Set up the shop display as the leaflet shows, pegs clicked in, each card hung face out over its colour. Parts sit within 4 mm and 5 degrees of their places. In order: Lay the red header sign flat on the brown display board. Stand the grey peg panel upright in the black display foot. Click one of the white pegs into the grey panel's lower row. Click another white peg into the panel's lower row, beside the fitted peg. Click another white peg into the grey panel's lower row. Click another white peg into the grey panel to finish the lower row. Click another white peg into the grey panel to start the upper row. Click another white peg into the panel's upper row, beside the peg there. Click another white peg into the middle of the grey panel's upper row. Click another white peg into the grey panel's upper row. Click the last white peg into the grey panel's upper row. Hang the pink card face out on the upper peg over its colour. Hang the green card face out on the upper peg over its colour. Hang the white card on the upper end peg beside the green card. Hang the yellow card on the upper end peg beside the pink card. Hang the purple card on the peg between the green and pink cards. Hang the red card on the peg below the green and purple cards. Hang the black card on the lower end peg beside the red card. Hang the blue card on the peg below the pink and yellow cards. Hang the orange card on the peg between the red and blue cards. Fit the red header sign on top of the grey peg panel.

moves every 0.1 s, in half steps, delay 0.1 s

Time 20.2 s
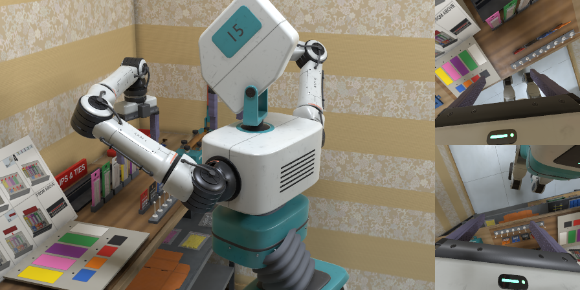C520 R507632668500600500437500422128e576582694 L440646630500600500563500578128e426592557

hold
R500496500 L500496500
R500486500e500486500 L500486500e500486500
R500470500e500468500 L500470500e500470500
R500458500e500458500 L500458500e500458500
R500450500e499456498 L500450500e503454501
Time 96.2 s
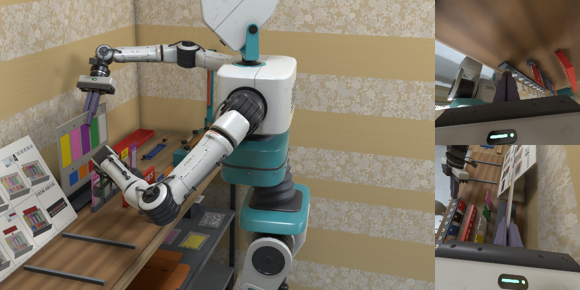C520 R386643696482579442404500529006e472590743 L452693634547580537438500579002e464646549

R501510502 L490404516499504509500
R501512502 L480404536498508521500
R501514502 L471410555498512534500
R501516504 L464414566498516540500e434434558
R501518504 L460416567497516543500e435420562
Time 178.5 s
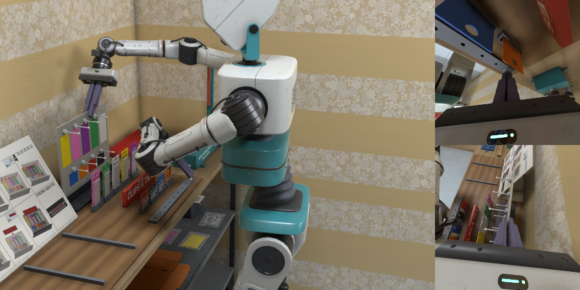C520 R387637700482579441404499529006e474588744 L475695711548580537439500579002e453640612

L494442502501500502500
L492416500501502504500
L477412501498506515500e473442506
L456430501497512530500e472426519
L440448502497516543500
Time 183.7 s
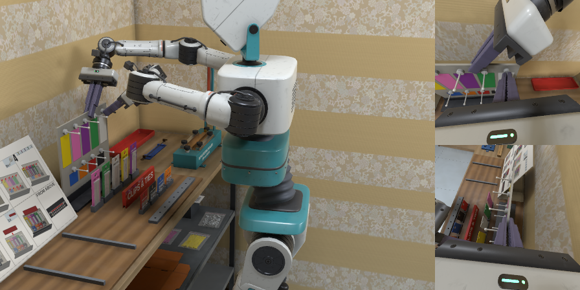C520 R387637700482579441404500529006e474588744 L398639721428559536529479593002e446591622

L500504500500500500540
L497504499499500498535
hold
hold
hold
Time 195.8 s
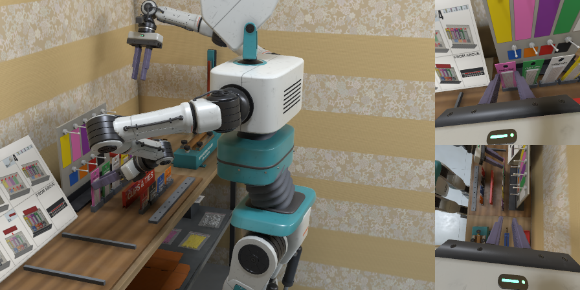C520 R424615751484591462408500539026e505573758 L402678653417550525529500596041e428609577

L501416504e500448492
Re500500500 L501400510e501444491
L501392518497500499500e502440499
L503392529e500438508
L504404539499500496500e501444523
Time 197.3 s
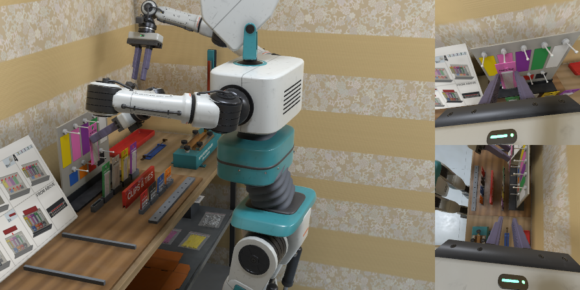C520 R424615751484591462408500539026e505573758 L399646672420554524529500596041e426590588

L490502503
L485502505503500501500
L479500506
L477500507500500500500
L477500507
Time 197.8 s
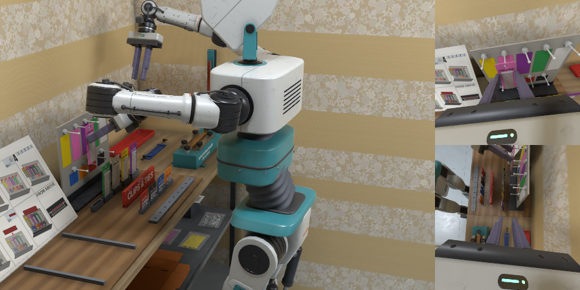C520 R424615751484591462408500539026e505573758 L395646673419554525529500596041e426591587

L479502506
L483502505
L490504503
L494502502
L498502501
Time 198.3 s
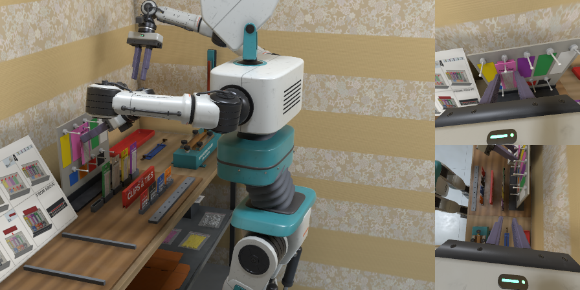C520 R424615751484591462408500539026e505573758 L391647674419554524529500596041e426592588

hold
hold
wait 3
L499498498
hold
hold
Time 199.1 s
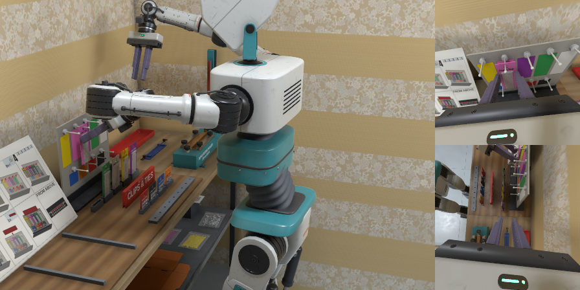C520 R424615751484591462408500539026e505573758 L390647674419554524529500596041e426592587

hold
L500500500500500500507
hold
hold
hold
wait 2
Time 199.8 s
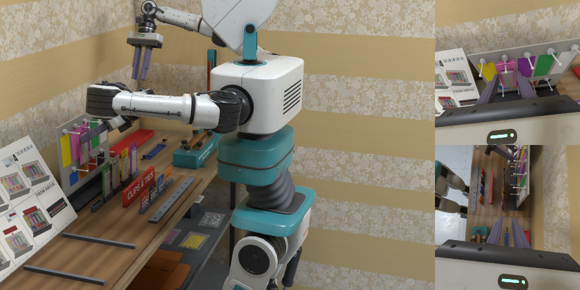C520 R424615751484591462408500539026e505573758 L390647674419554525529500596048e426592587

hold
hold
L511500496
L531500491e501494502
L550500485e501490502
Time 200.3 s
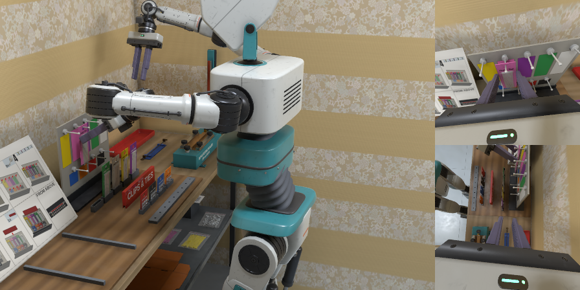C520 R424615751484591462408500539026e505573758 L391647674419554525529500596048e426592587

L562500483
L567518481
L567542481501500502500
L567564481501500504500e494540535
L566576482501500504500
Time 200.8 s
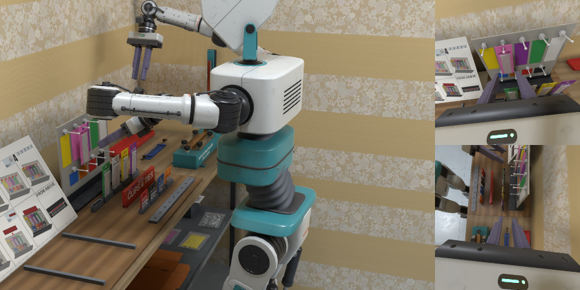C520 R424615751484591462408500539026e505573758 L407651669419553525529500596048e426594590

L554580485501500504500
L537580491e505560538
L514564498499500503500
L489540505
L481520506500500500500
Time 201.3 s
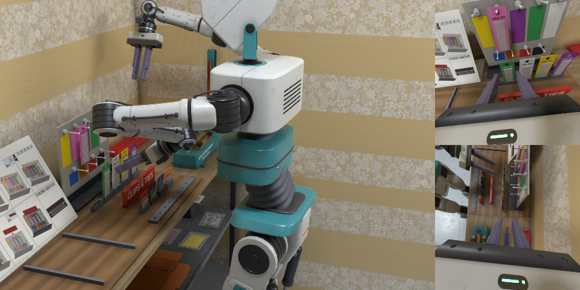C520 R424616751484591462408500539026e505573758 L419671666417550525529500596048e426608600

L488508502
hold
hold
L489508504
L473516508
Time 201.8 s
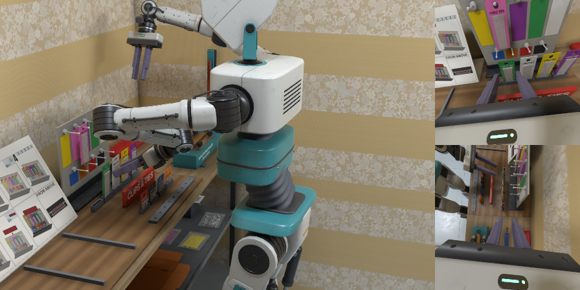C520 R424615751484591462408500539026e505573758 L417674667417550525529500596048e426610599

L468520510e499496496
L466520513
L470518511
L477516507
L488508502
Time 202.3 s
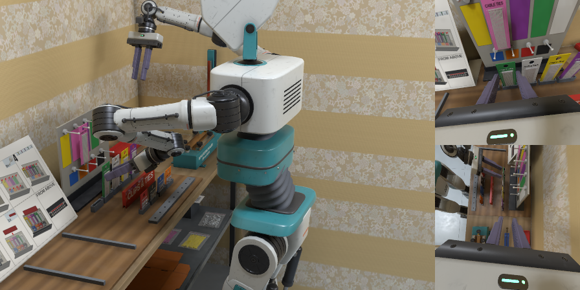C520 R424615751484591462408500539026e505573758 L409679670417550525529500596048e426610599

L496502501
hold
hold
L500500500500500500497
hold
hold
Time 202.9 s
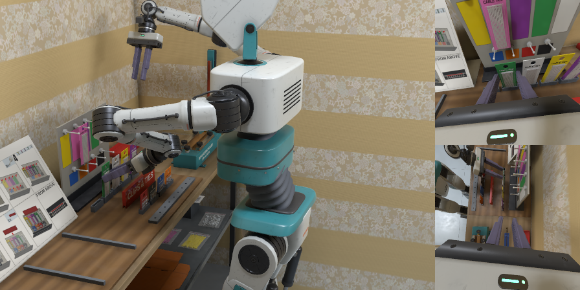C520 R424615751484591462408500539026e505573758 L407680670417550525529500596047e426610598

L500500500500500500497
hold
L500500500500500500497
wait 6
L500496500
L500478500
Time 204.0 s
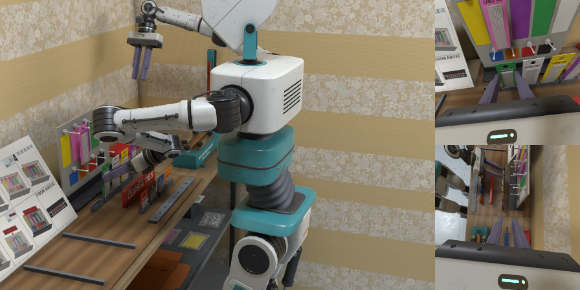C520 R424615751484591462408500539026e505573758 L407680670417550525529500596041e426610598

L500456500e498474494
L500438500e498462492
L501424502e497450490
Re500500500 L503412510e498446494
L504398520e499440498
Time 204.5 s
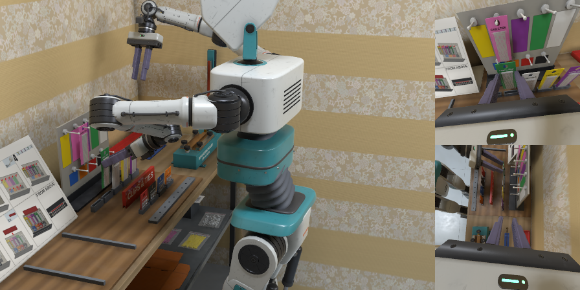C520 R424615751485591462408500539026e505573758 L407664671417550526530500596041e425602596

L505394524499498498500e504442505
L504396528e505446509
L508406539499500498500e510448524
L511420555499500498500
L517472574499500498500
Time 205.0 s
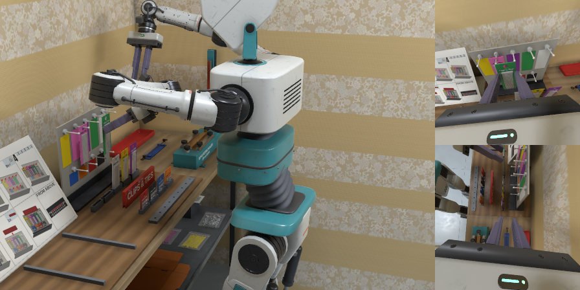C520 R424615751484591462408500539026e505573758 L409637679418552525529500596041e427587598

L518524586499500496500
L509552583499500496500e513530582
L497552572e513526563
L485538546
L475522522500502500500
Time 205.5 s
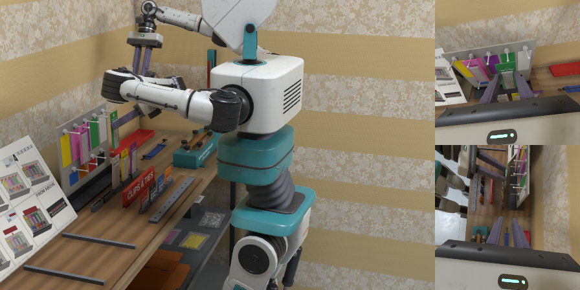C520 R424616751484591462408500539026e505573758 L411644700420554524528500596041e430589618

L480510508
hold
hold
hold
L494500500501500502500
L488500502501500504500
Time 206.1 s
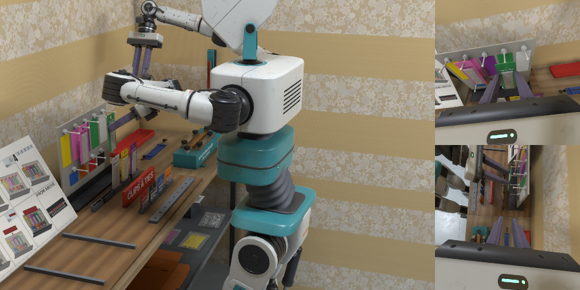C520 R424615751484591462408500539026e505573758 L408646701420554524529500596041e430591619

L482500503
L481500506
L479502506
L477502507
L479502506
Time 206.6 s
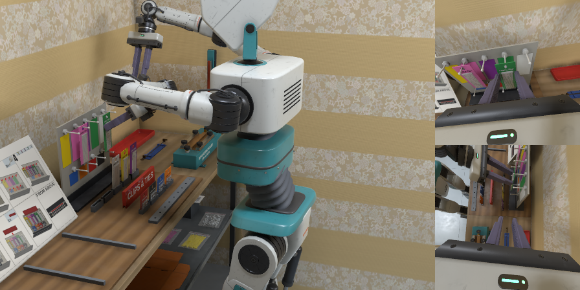C520 R424615751484591462408500539026e505573758 L403646703419553524529500596041e430592619

L483500505
L489502504e499496498
L494502502e500496500
Le501500502
hold
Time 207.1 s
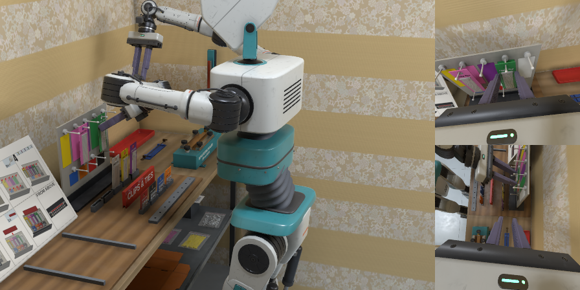C520 R424615751484591462408500539026e505573758 L399647704419553524529500596041e430592619

hold
L500500500
L500500500500500500507
hold
hold
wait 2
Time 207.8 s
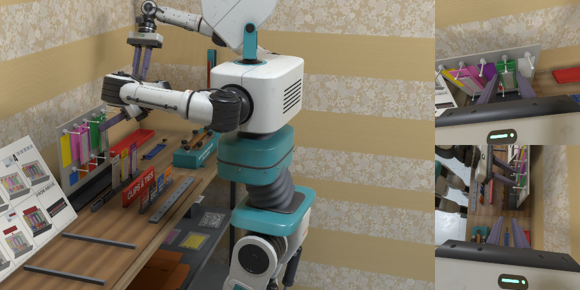C520 R424615751484591462408500539026e505573758 L399647704419553524529500596048e430592619

hold
L504500499
L521500494
L542500487
L557500482e502496506
L566506477e503498510
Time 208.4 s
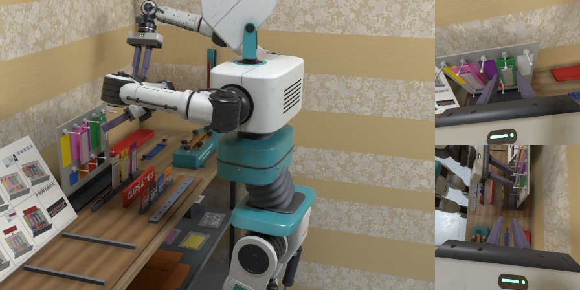C520 R424615751484591462408500539026e505573758 L404647702419553525529500596048e430592619

L564530463e503512510
L556556451501500502500e498530501
L550572445501500504500e499544503
Re498500501 L545578442e499550503
L533578450501498502500e501548502
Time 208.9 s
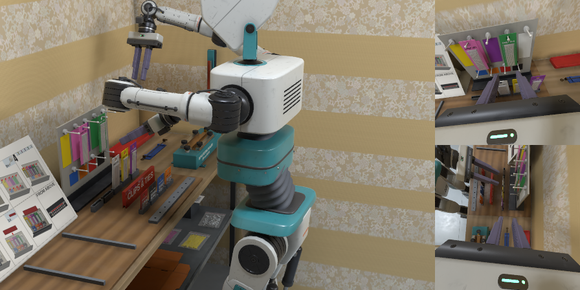C520 R424615751484591462408500539026e505573758 L420657692418551525530500596048e430598620

L515572462501498502500e503542501
L494554481
L480532498500500500500
L484516503
L494504502
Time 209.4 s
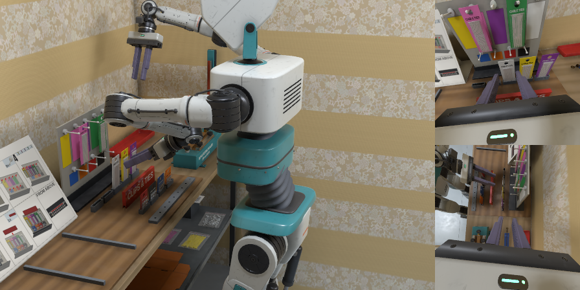C520 R424615751484591462408500539026e505573758 L423673684417550525529500596048e430607620

hold
hold
hold
L487508504
L473516508
L468520510
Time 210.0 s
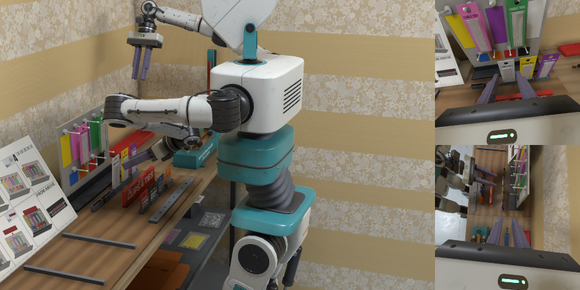C520 R424615751484591462408500539026e505573758 L421674684417550525529500596048e430607619

L466520511
L469518509
L477514507e500498500
L489508504
hold
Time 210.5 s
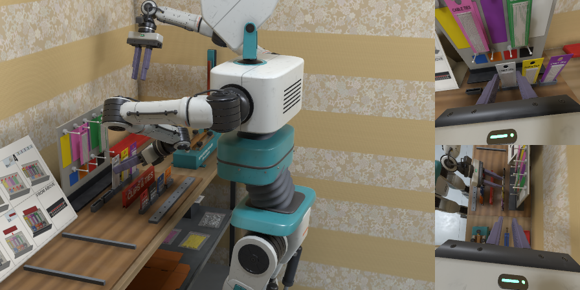C520 R424615751484591462408500539026e505573758 L413679687417550525529500596048e430609617

hold
L500500500500500500497
hold
hold
L500500500500500500497
hold
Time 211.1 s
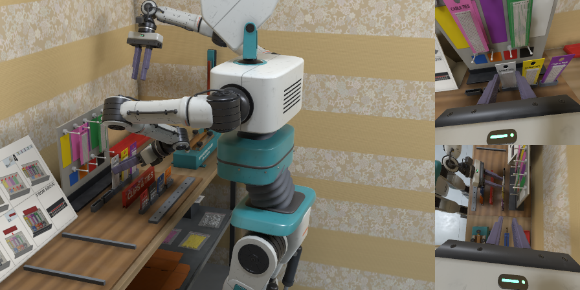C520 R424615751484591462408500539026e505573758 L412680687417550525529500596045e430608618

L500500500500500500497
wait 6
L500498500
L502478499
L500456500
L500434500e495460491
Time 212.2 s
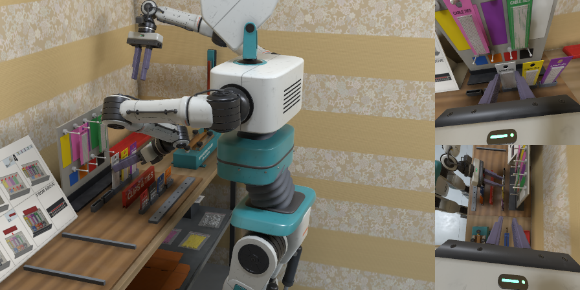C520 R424615751484591462408500539026e505573758 L413676687417550525529500596041e429608617

Re500498500 L501420502e495448489
L500406508e496442489
L502396514e499440490
L503390518499500498500e505436494
L504390520e506438494
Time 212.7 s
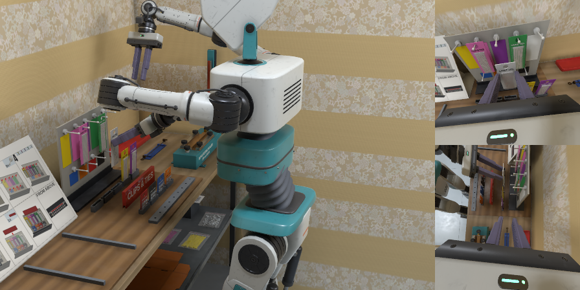C520 R424615751485591462408500539026e505573758 L413652689417550525529500596041e428594614

L502390520e510444497
L503396524e514446504
L510426545499500498500e520460531
L514466567
L514522573499500498500
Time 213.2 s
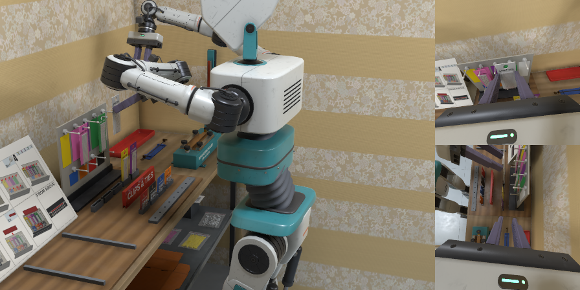C520 R424615751484591462408500539026e505573758 L415627698418552525529500596041e432579616

L512568567499500496500
L504584560
L493578552499502498500e517542547
L482552537
L475528520
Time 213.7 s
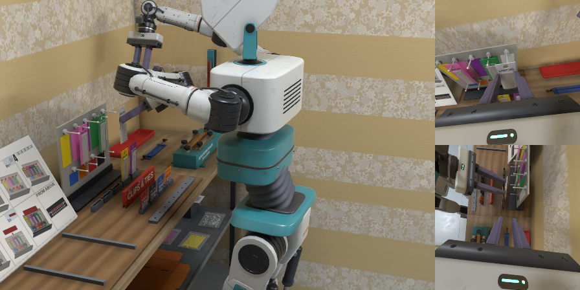C520 R424616751484591462408500539026e505573758 L416643715420555524529501596041e437588632

L481512506
L492504500
hold
hold
L494500502501500502500
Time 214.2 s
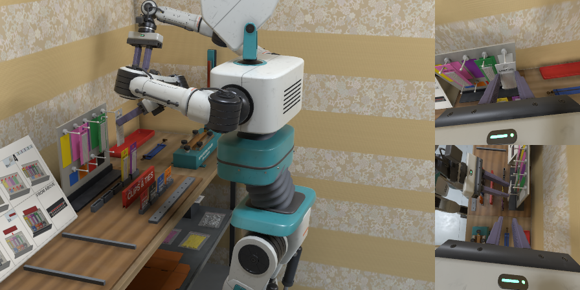C520 R424615751484591462408500539026e505573758 L412646716420555525529500596041e437590633

L490500503501500504500
L485502505501500504500
L481502506
L477500507
L477500507
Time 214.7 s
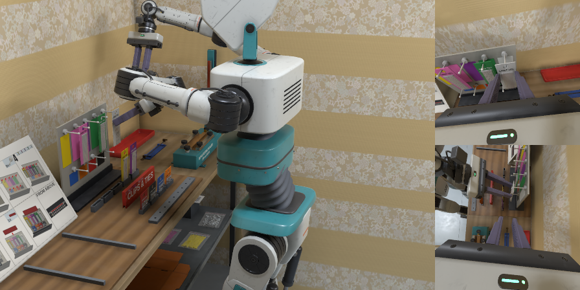C520 R424615751484591462408500539026e505573758 L409646717419553525529500596041e437591633

L479502506
L483502505
L490502503
L494502502
L498502501
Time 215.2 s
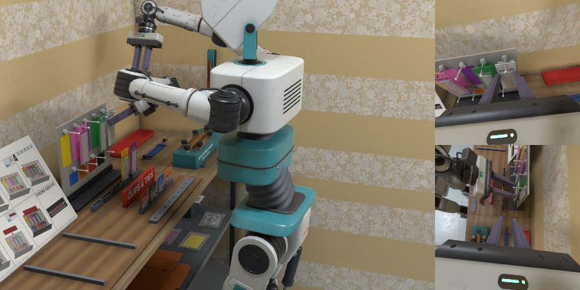C520 R424615751484591462408500539026e505573758 L404646719419553525529500596041e436592633

hold
hold
L500500500500500500507
hold
hold
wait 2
